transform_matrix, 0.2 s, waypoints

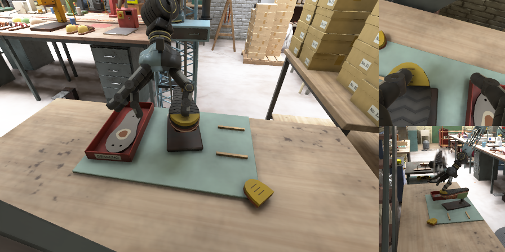R 886 108 181, 66 10 -75, 17 -99 2, 99, tips 0 -62 175, 30 122 160, 0 60 178, -30 124 157. Camera 1298 213 458, -78 -6 -62, -9 100 1
matrix: 0.733 0.166 0.659 0.886 0.136 -0.986 0.098 0.108 0.666 0.018 -0.746 0.181; gripper: 0.099; thumb: 0.000 -0.062 0.175; index: 0.030 0.122 0.160; middle: 0.000 0.060 0.178; ring: -0.030 0.124 0.157

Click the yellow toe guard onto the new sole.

matrix: 0.743 0.167 0.649 0.885 0.150 -0.985 0.081 0.106 0.653 0.037 -0.757 0.161; thumb: 0.000 -0.062 0.176; index: 0.030 0.125 0.156; ring: -0.030 0.124 0.158
